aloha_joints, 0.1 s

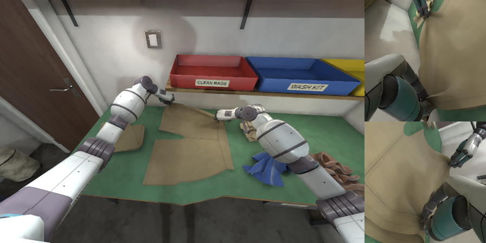R joints 54 40 -36 94 63 -50 -67, 812 -202 874, 60 -7 -80, 16 99 3, 0, tips 24 60 151, 29 79 153, 7 54 151. L joints 66 23 -26 68 65 -69 -83, 919 190 904, 48 2 -88, -8 100 -2, 0, tips 22 -51 151, 25 -70 155, 6 -64 153. Torso joints 499. Base. Head 6 46. Camera 184 8 1468, 70 7 -72, 10 -100 0
[1.159, 0.402, -0.448, 1.195, 1.136, -1.202, -1.449, 0.00, 0.022, -0.051, 0.151, 0.025, -0.070, 0.155, 0.006, -0.064, 0.153, 0.936, 0.689, -0.621, 1.646, 1.096, -0.880, -1.164, 0.00, 0.024, 0.060, 0.151, 0.029, 0.079, 0.153, 0.007, 0.054, 0.151, 0.499, 0.000, 0.000, 0.000, 0.098, 0.797]

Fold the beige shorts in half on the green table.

[1.099, 0.444, -0.432, 1.345, 1.114, -1.174, -1.413, 0.00, 0.026, -0.078, 0.139, 0.029, -0.046, 0.145, 0.007, -0.058, 0.149, 0.892, 0.715, -0.604, 1.718, 1.039, -0.824, -1.151, 0.00, 0.026, 0.084, 0.138, 0.029, 0.061, 0.147, 0.007, 0.050, 0.149, 0.499, 0.000, 0.000, 0.000, 0.098, 0.797]
